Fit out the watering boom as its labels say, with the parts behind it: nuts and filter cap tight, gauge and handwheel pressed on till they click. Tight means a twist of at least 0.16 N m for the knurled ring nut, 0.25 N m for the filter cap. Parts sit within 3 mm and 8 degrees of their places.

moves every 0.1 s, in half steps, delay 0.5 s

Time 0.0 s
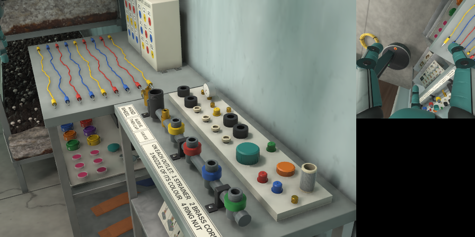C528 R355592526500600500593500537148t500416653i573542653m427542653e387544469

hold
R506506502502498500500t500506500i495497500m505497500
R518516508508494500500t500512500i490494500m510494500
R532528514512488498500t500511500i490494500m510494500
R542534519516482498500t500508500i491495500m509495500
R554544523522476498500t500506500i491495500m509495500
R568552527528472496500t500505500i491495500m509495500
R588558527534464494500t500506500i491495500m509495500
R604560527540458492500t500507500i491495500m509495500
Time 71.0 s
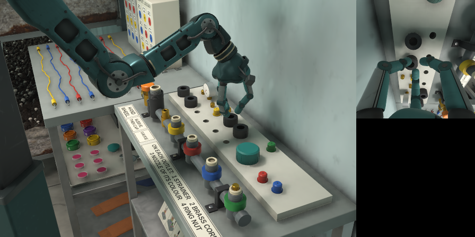C528 R525633504500600500400500506022t500481653i517510653m484510652e453589473

R502508522500498500500
R500506510
hold
hold
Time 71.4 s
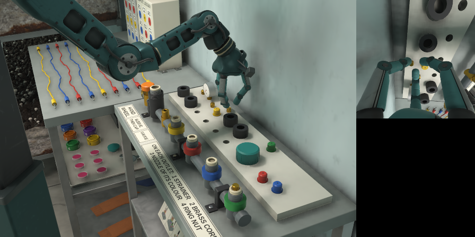C528 R526635521500600500400500500022t500481653i517510653m484510652e456583481

hold
R500510500
R500520500
R500526500
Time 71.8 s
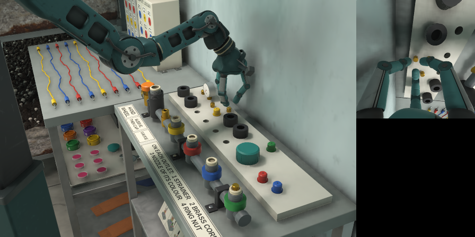C528 R527637524500600500400500499022t500481653i517510653m484510652e457582483

R500524500
R500520500
R500514500
hold
hold
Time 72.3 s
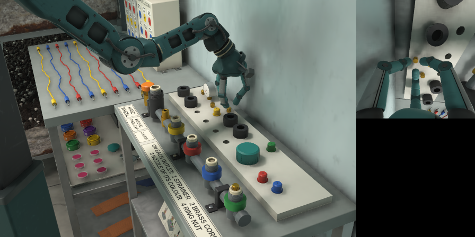C528 R527639524500600500400500499022t500481653i517510653m484510652e457582483

hold
Rt500505500i496498500m503498501
hold
Rt500502499i499499499m501500499
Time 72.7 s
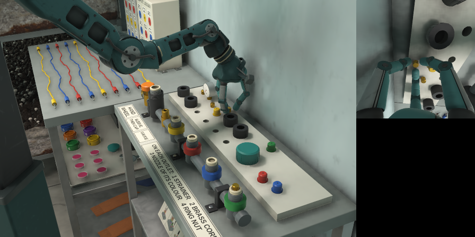C528 R527643524500600500400500499022t500481653i517510653m484510652e457582483

Rt500505498i494497497m506497497
R500496500t500501500i499499500m502499500
R498486498m500500501
R492476486t500503498i496497497m504497497
R484470470500502500500t500508496i490494494m510494494
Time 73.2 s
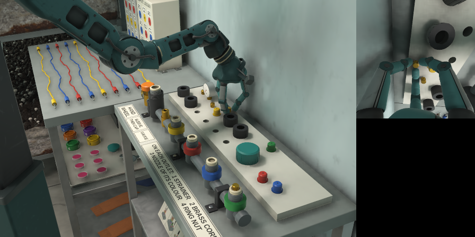C528 R527643524500600500400500499015t500485653i514508653m486508653e457582483

R477466450t500507496i491495495m509495495
R467466432500504500500t500508496i490494495m510494495
R459468419500504500500m510494494
R455470411500506502500i490494494
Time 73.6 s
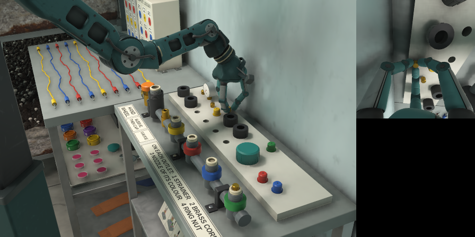C528 R527641523500600500400500499013t500486652i513507652m487508652e456583482

R455472405500506502500
R453474405498506502500
R453476403498506500500
R453478405500506500500
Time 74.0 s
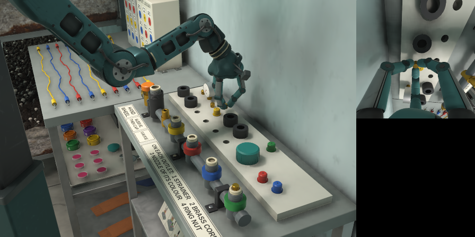C528 R521635512501600500400501501009t500487651i511506651m488507651e449591473

R453480405500506502500
R457482411498504502500
R463486422498504500500
R469490436
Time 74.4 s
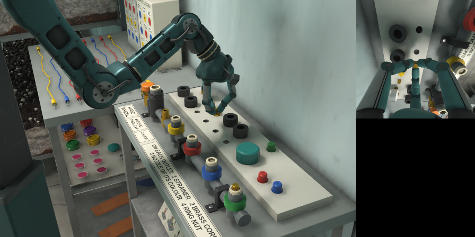C528 R512629493500600500400500505009t500487651i511506651m489507651e439598463

R475496450
R482500464
R488504476
R494504488
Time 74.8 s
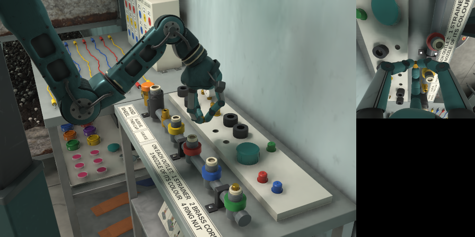C528 R503625474500600501400500508009t500487651i511506651m489507651e431601455

R498504496
hold
hold
hold
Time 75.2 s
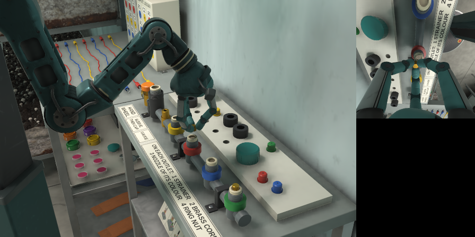C528 R498624464501600500400501509009t500487651i511506651m489507651e426602452

R500506500
R500512500500500502500
R500516498
R500516500
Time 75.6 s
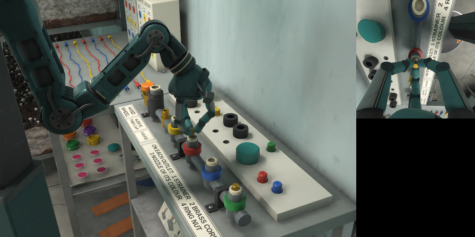C528 R497625463500600500400500509009t500487651i511506651m489507651e425603451

R500512500
hold
hold
R500504500500502500500t500504498i495497498m505497498
Rt500501500i500500501m501500500
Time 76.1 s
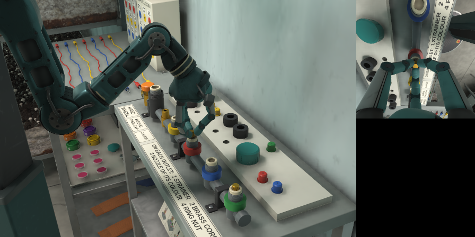C528 R497627463499600500400499509009t500487651i511506651m489507651e424603451

Rt500499500i501500500m499500500
Rt500498500i501501500m499501500
Ri502501500m498501500
R500502500t500498500i503502501
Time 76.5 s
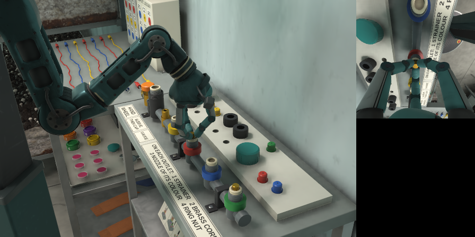C528 R497628463500600500400500509009t500487651i511506650m489507651e424603451

R500492502
R500484506500498500500i504502501
R506478526500496500500t500499500i503502501
R513482548500494500500t500498500m498501501
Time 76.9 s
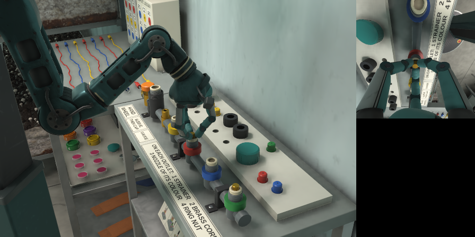C528 R497628463500600500401500510012t500485652i511506650m487508651e424603451

R521492574500492500500i502501501
R525502592500488500500t500498500m498501501
R527508604500484500500t500499501m498501501
R529512608500482500500
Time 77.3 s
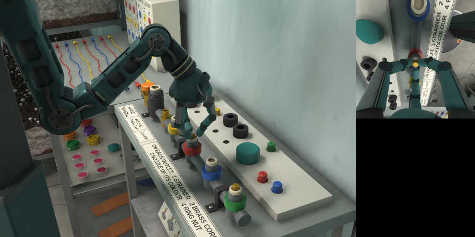C528 R497626463500600500400500509016t500483652i514508651m486508651e426602452

R527516608502482500500
R527518606502482500500
R529520606502482498500
R529520606502482498500
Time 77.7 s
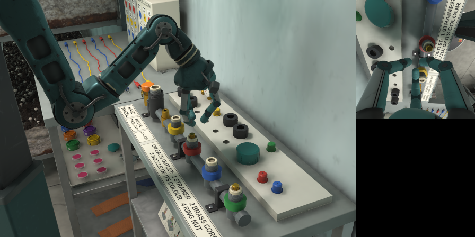C528 R502625479500600500400500502021t500481652i516509652m484509652e433600458

R527522604502484500500
R525522596502486500500
R523520582502490498500
R517518566502492498500
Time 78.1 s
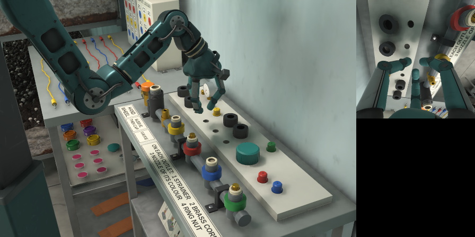C528 R507628502499600499401499489022t500481653i516509652m483510653e441596468

R511516548
R510514532
R506512518
R502508508
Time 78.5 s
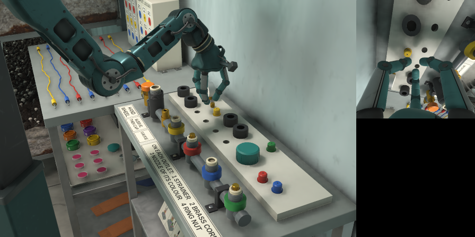C528 R512633523499600500402499478022t500481653i516509652m483510653e447590479

R500504502500500500500
hold
hold
R500510500
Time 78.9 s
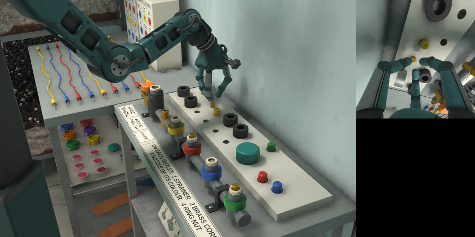C528 R515636532500600500403500476022t500481653i516509652m483510653e450586483

R500520500
R500526498
R500524500
R500520500
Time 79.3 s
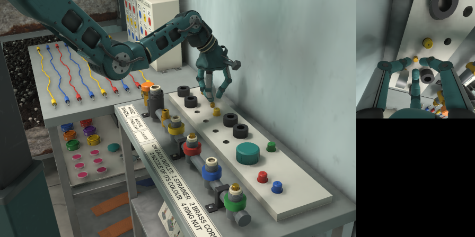C528 R515637533500600500403500476022t500481653i516509652m483510653e450586484

R500512500
R500506500
hold
hold
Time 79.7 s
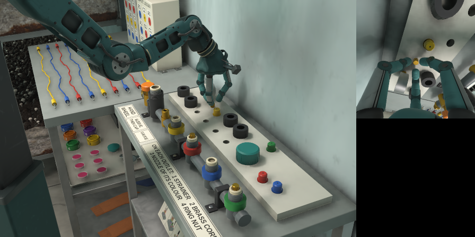C528 R515641533500600500403500476022t500481653i516509652m483510653e450586483

hold
Rt500505500i497498501m505497500
hold
Rm504498500
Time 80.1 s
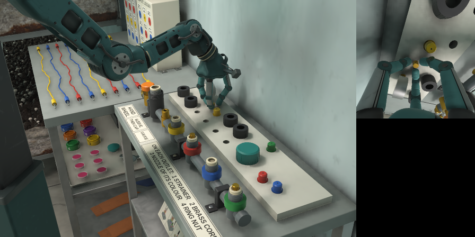C528 R515643533500600500403500476022t500481653i516509652m483510653e450586483

Rt500504498i495497498m505497498
R498496498t500501500i499499500m501500500
R496486494
R488478482t500499500
R476472464
R463466442i499499499
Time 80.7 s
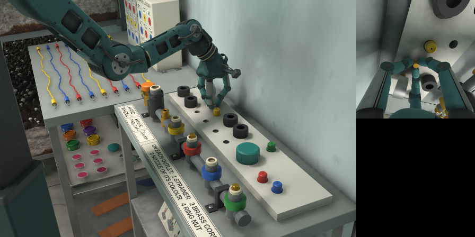C528 R515643533500600500403500476013t500485653i514508653m487507653e450586483

R453462425
R445460413500502500500t500501500
R441462407
R441464407
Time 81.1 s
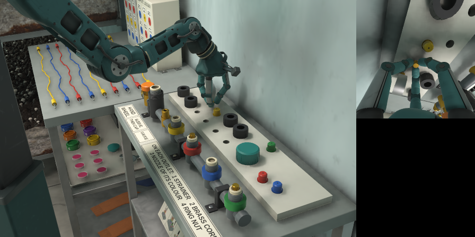C528 R514640530500600500403500476013t500485653i513508653m488507653e447589480

R441466409498502502500
R447470415m500500499
R455478427i499499500
R465486444
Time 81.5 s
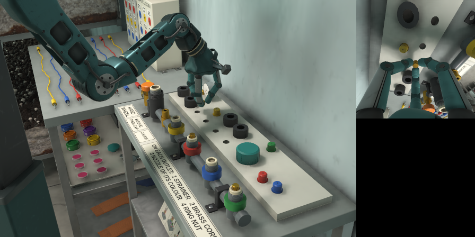C528 R504632515501600501403501477013t500485652i513507652m488507653e437597469

R474494460
R482500474
R492504486
R496504494
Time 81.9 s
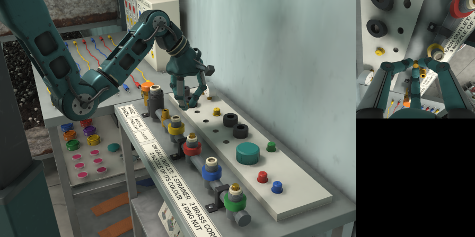C528 R492625496501600501403501477013t500485653i513507652m487507652e427602459

hold
Ri498499499
hold
hold
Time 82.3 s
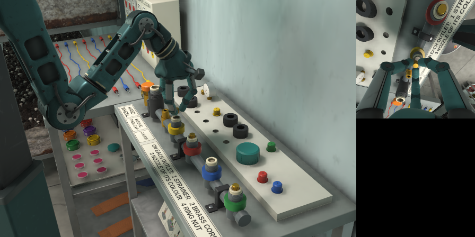C528 R487624489500600500403500477013t500485653i513507653m487507652e423603455

hold
R500506500
R500512500
R500516500
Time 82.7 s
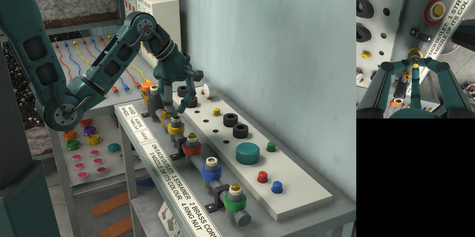C528 R487624488500600500403500477013t500485653i512507653m487507652e423603455

R500516500t500501499
R500512500
hold
Rt500501500
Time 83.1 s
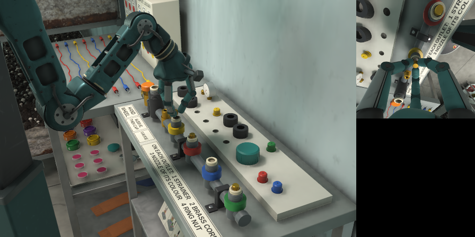C528 R487625488500600500403500477012t500485653i512507653m487507652e422603455

Rm501500500
Rt500498500i502501499m497502500
Rt500495500i505503499m495503501
R500500500500502500500t500494500i506503500
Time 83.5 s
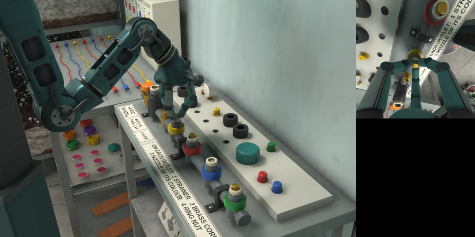C528 R487628488500600500403500477012t500486652i512507652m487507652e421603454

Rt500495500i504502501m498501500
Rt500498500
Rt500501500
Rt500501500
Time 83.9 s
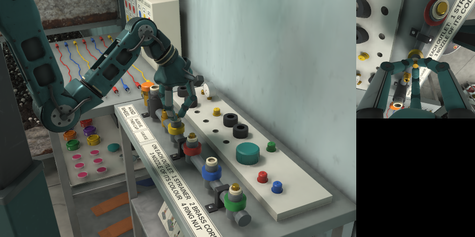C528 R487628488500600500403500477014t500485652i513507652m486508652e421603454

R500490502
R502480508
R510476528
R517476554500504500500
R527480580500508500500
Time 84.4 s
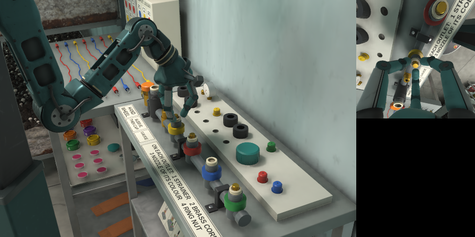C528 R487628488500600500402500478023t500480652i518510652m483510652e421603454

R533484598500510500500
R535488608500510500500
R537488610500512500500
R537486610500514500500
